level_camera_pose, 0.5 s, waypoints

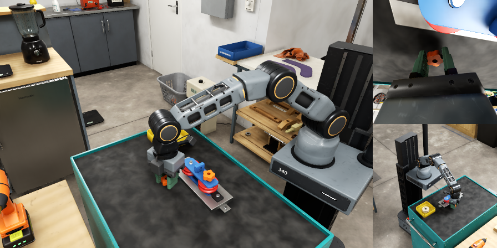R -56 569 588, 0 100 0, 82 0 -58, 32. Base. Camera 598, 0 54 84, 100 0 0
R486642397500600500582500442032 B500500500

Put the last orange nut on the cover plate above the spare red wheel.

R491632399499600500597501523000
